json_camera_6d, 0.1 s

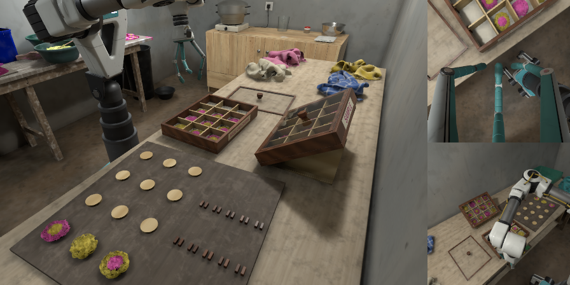R -102 -267 1056, 12 92 39, -99 6 15, 61, tips 0 -40 200, 34 20 199, 27 -15 166. Base. Camera 472, -1 -83 -56
{"arm": {"position": [-0.102, -0.267, 1.056], "rotation": [-0.114, 0.398, -0.910, -0.987, 0.062, 0.150], "gripper": 0.061, "thumb": [0.000, -0.040, 0.200], "index": [0.034, 0.020, 0.199], "middle": [0.027, -0.015, 0.166]}, "base": [0.000, 0.000, 0.000]}

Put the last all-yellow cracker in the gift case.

{"arm": {"position": [-0.120, -0.226, 1.000], "rotation": [-0.135, 0.431, -0.892, -0.987, 0.021, 0.159], "gripper": 0.061, "thumb": [0.000, -0.040, 0.200], "index": [0.034, 0.020, 0.199], "middle": [0.027, -0.016, 0.166]}, "base": [0.000, 0.000, 0.000]}
